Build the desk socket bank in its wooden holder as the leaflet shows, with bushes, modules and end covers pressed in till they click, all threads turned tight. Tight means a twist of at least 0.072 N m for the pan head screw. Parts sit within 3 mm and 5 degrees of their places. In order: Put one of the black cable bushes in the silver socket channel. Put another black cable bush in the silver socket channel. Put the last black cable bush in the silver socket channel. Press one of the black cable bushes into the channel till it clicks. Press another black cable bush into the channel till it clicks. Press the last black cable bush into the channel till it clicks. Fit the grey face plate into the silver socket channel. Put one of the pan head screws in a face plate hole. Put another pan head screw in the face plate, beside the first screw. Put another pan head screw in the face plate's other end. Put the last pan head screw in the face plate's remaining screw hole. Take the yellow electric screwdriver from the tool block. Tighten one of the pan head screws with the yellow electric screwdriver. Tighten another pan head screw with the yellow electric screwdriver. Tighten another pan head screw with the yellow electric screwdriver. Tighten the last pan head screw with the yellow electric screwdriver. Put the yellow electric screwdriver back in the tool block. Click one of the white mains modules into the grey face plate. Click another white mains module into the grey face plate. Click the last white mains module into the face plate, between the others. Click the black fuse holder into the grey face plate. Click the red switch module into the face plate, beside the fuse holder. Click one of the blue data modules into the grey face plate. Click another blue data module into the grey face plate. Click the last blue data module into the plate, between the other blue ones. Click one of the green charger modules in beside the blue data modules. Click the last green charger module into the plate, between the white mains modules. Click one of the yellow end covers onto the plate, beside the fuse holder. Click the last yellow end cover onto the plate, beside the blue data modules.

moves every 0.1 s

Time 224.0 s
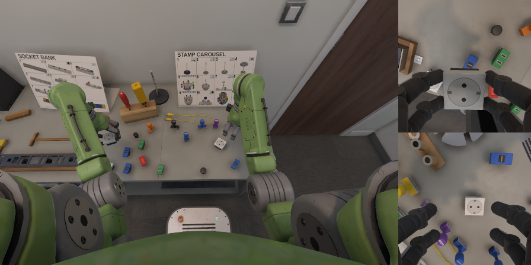C561 R541658343500600500448500415064t518460647i518540646m482540646r482460646e550617270 L404657332501600500592499538044t519529646i518469646m482469646r482529646e442611266

L432501488500473502500
L432501488500472501500
L432501488500472501500
L433502487500472502500
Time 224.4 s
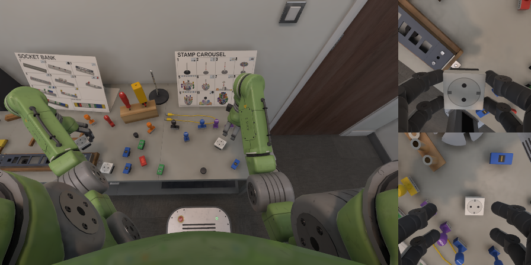C561 R542658343500600500448500415064t518460647i518540646m482540646r482460646e550617270 L376658327501600500571499571044t519529646i518469646m482469646r482529646e429608271

L433503488501473502500
L433504488501473502500
L433505488500472502500
L435508488500472502500
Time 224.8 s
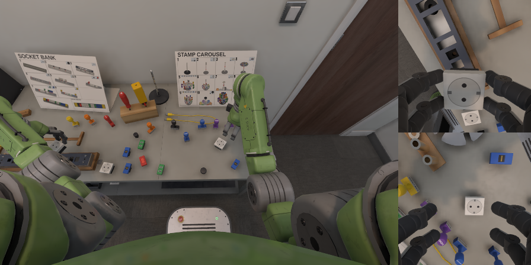C561 R542658343500600500448500415064t518460647i518540646m482540646r482460646e550617270 L349660323501600499538500592044t519529646i518469646m482469646r482529646e412602276

L439517489501473502500
L447528490501474502500i500515496
L463534492500477502500
L479532495500482502500
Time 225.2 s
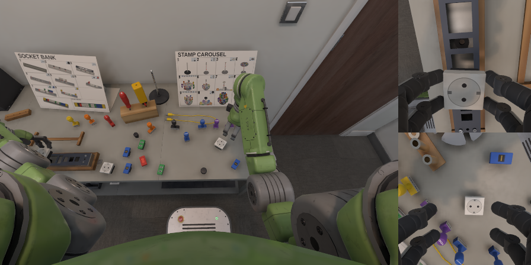C561 R542658343500600500448500415064t518460647i518540646m482540646r482460646e551617270 L330673320502600499504501600044t519529646i518469646m482469646r482529646e395596280

L492520497501490502500
L498506499
L501500499
L501499499500500502500
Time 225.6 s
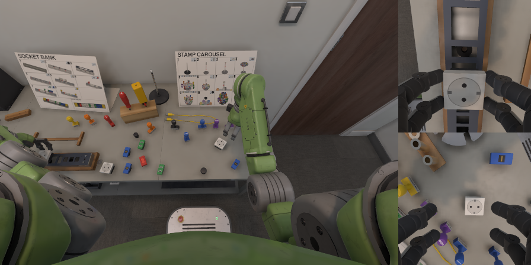C561 R542658343500600500448500415064t518460647i518540646m482540646r482460646e550617270 L328676319500600500499500600044t519529646i518469646m482469646r482529646e393597281

hold
hold
hold
hold
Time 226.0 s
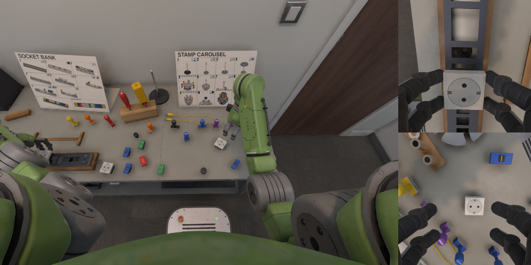C561 R542658343500600500448500415064t518460647i518540646m482540646r482460646e550617270 L328676319500600500499500600044t519529646i518469646m482469646r482529646e393597280

L502498498
L503498498
hold
Re500505503 Le499506501
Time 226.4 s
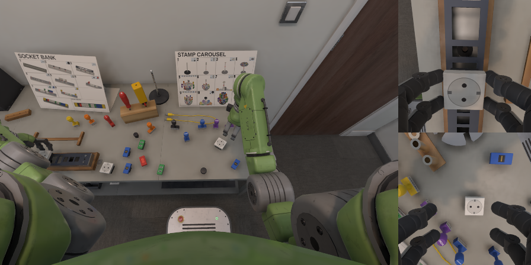C561 R542658343500600500448500415064t518460647i518540646m482540646r482460646e550617270 L328676319499600500499500600044t519529646i518469646m482469646r482529646e394597280

Re500504503 Le499506500
hold
L501503499
L500511499
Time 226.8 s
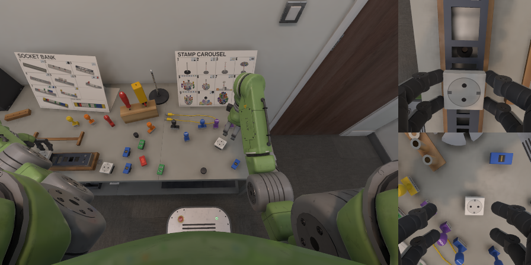C561 R542657343500600500448500415064t518460647i518540646m482540646r482460646e550618270 L328677319500600500499500600044t519529646i518469646m482469646r482529646e394599280

L500513499500500499500
hold
hold
hold
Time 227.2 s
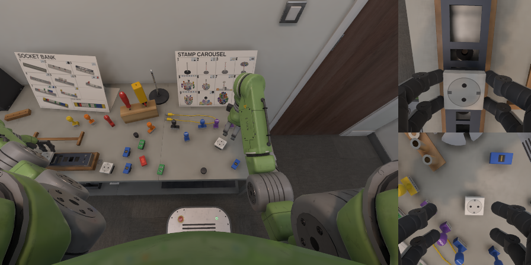C561 R542657343500600500448500415064t518460647i518540646m482540646r482460646e551618270 L328680319501600500499500600044t519529646i518469646m482469646r482529646e392598281

hold
hold
L502500499
L502502499
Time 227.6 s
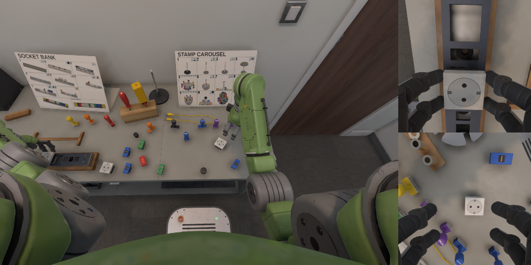C561 R542657343500600500448500415064t518460647i518540646m482540646r482460646e550618270 L328680319500600500499500600044t519529646i518469646m482469646r482529646e392599281

L502504499
L501505499501500501500
L501506498
L501505498
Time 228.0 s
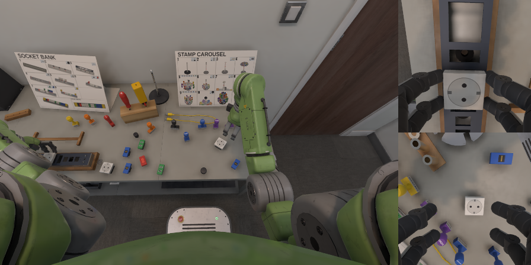C561 R542657343500600500448500415064t518460647i518540646m482540646r482460646e550618270 L328683319500600501499499600044t519529646i518469646m482469646r482529646e393600281

Li500516495m500513497
L501500499
hold
Lt500489498i500517496m500514497r500485497
Lt500492498i500513497m500511498r500488498
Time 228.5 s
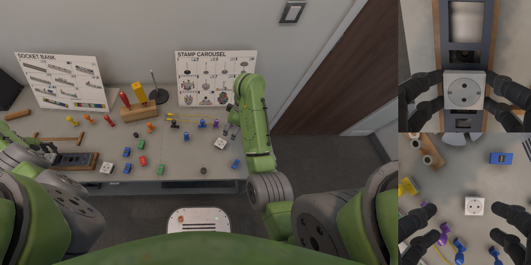C561 R542657343500600500448500415064t518460647i518540646m482540646r482460646e550618270 L328684319500600501499499600044t519529647i518470646m482469646r482530646e392600281

Lt500497499i500505499m500504499r500496499
Lt500501500i500499500m500499500r500501500
Lt500501500i500499500m500499500
Lt500502500i500498500m500498500r500501500
Lt500502500i500498500m500498500r500502500
Lt500506500i500494500m500494500r500506500
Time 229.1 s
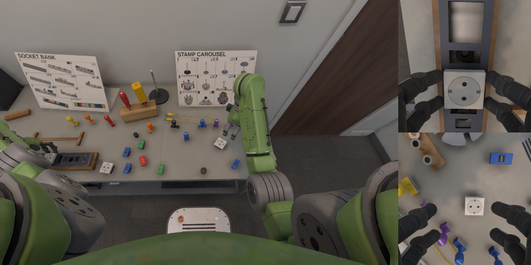C561 R542657343500600500448500415064t518460647i518540646m482540646r482460646e550618270 L328684319500600501499499600050t519532647i518467646m482467646r482532647e392600281

Lm500495500r500506500
Li500497500
Li500499501
hold
hold
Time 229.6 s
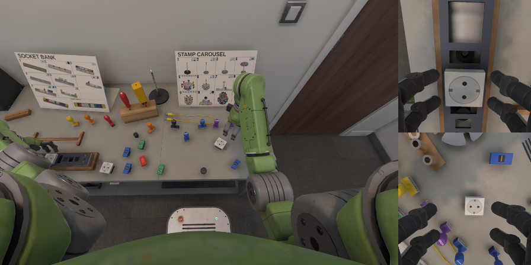C561 R542657343500600500448500415064t518460647i518540646m482540646r482460646e550618270 L328684319500600501499499600060t519537647i518462647m482462646r482537647e392600281

L502497499
L502489499
L502481498499500500500
L501483491497500500500
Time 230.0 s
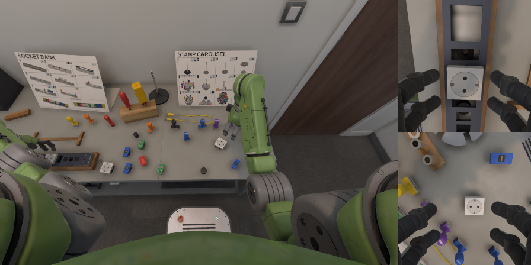C561 R542657343500600500448500415064t518460647i518540646m482540646r482460646e550618270 L328679319499600500499500600060t519538647i518462647m482462646r482538647e393600280

L502491483495500499500
L502498478495499499500
L502502479495500500500
L502504486496500500500
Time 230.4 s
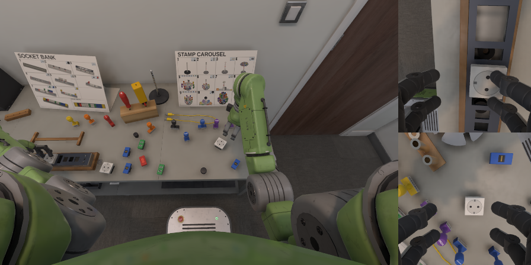C561 R542657343500600500448500415064t518460647i518540646m482540646r482460646e550618270 L328679311500600493499507600060t519538647i518462647m482462646r482538647e394600278

L502504494
L501507499
L501512500
L502514499
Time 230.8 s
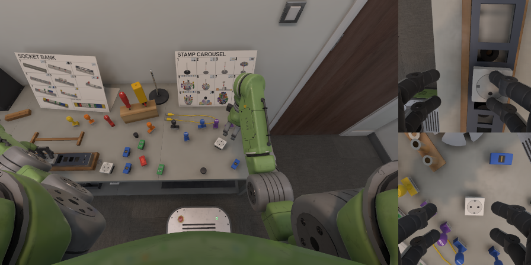C561 R542658343500600500448500415064t518460647i518540646m482540646r482460646e550618270 L328681311500600493499507600058t518536646i518462647m482462646r482536646e393600279

L502518497
L502519497t500503501r500503502
Lt500504501r500504502
Lt500506502r500506503
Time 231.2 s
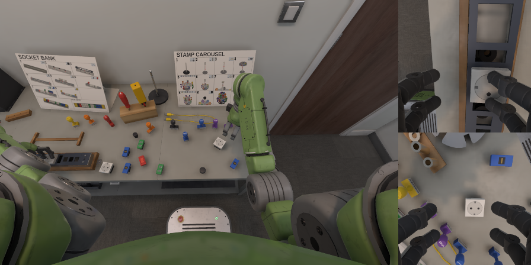C561 R541658344500600500448500415064t518460647i518540646m482540646r482460646e548618271 L326682312499600495499505600056t518534646i518462647m482462646r482534645e390601280

hold
R495501500 L502515496t500509502i500499500m500499500r500509503
R483511499500501500500 L503506496t500511502i500498500m500498501r500511503
R472524498500502500500e494510496 L503495497496500499500t501511501m500498500r500512503e506503500
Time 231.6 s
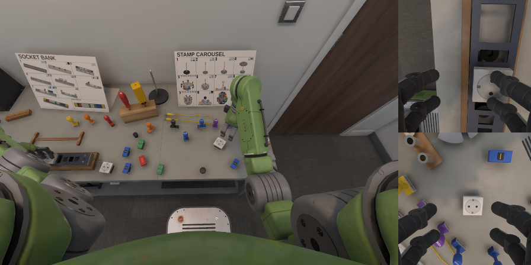C561 R537661344499600500447500415064t518460647i518540646m482540646r482460646e549619271 L327681311500600494499506600063t518541647i518461647m482461647r482538647e392601279

R473542498500503499500e496506496 L506481498497504499500t501509500r500510502e510504498
R483556497500503500500 L511469498499510500500t500501500r500508501
R493555496501503501500e499533494 L526469495501520499500t500496500r500498499e510500496
R499544496501503501500e500526496 L541477491502530498500t500495500r500494499e535518485
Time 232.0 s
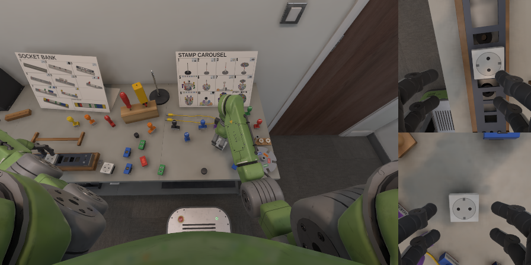C561 R532682342501600499444500417064t518460647i518540646m482540646r482460646e549626268 L335672310500600494519506598066t519543647i518461647m482460646r482545648e401603275

R501524498e500517498 L548485490503535499500t500496499e523516489
R500508499 L548492490503536499500r500497499
L543497491503532498500
L536499492503527498500
